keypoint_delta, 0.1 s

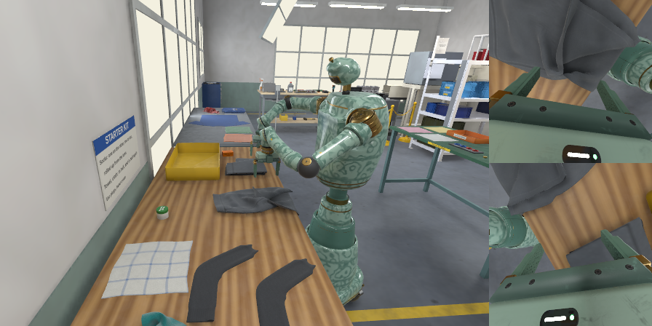R 115 552 1578, -7 94 -34, -98 0 19, 110. L 126 547 1266, 0 100 0, 97 0 25, 110. Base. Camera 1518, 1 36 93, 100 -2 0

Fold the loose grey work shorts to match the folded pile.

R500500500 L500500500 B522493499
